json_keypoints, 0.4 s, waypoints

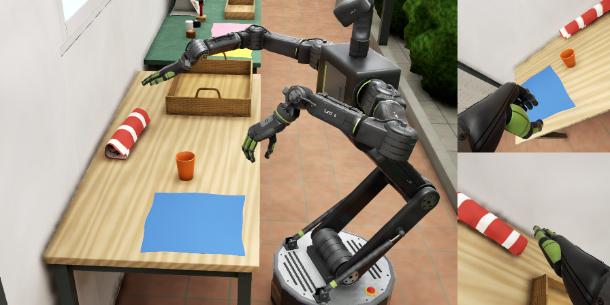R 606 -409 150, 10 -5 -99, 88 -47 11, 30, tips 56 104 74, 27 143 97, 4 154 102, -18 145 97, -39 123 85. L 447 238 209, 1 -1 -100, -98 22 -1, 30, tips 15 -25 124, 21 -70 126, 4 -70 125, -12 -70 122, -28 -72 109. Base. Camera 949 1578 1061, -25 -82 -51, -96 28 1
{"right": {"points": [593.5, -403.8, 268.8, 583.8, -397.6, 146.8, 627.6, -420.9, 152.4], "thumb": [55.8, 103.6, 74.1], "index": [26.8, 143.5, 97.0], "middle": [4.3, 153.6, 101.6], "ring": [-17.6, 145.0, 97.4], "little": [-39.5, 123.3, 84.6]}, "left": {"points": [446.1, 238.6, 329.0, 422.7, 243.4, 208.7, 471.7, 232.5, 209.2], "thumb": [14.8, -24.5, 124.4], "index": [20.9, -69.5, 125.6], "middle": [3.9, -69.9, 125.3], "ring": [-12.3, -70.0, 121.8], "little": [-27.7, -72.1, 109.1]}, "base": [0.0, 0.0, 0.000]}

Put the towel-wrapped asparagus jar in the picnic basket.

{"right": {"points": [603.8, -396.7, 265.6, 592.8, -391.3, 143.6, 637.1, -414.7, 148.9], "thumb": [55.8, 103.6, 74.2], "index": [26.6, 143.5, 96.4], "middle": [4.3, 152.9, 102.1], "ring": [-17.7, 145.2, 97.0], "little": [-39.4, 123.3, 84.7]}, "left": {"points": [456.8, 246.3, 322.6, 432.3, 250.2, 202.6, 481.1, 239.5, 202.7], "thumb": [15.0, -24.1, 124.4], "index": [21.0, -70.1, 125.4], "middle": [4.4, -70.5, 124.9], "ring": [-12.6, -69.3, 121.7], "little": [-27.6, -71.3, 109.1]}, "base": [71.2, 49.1, 0.072]}
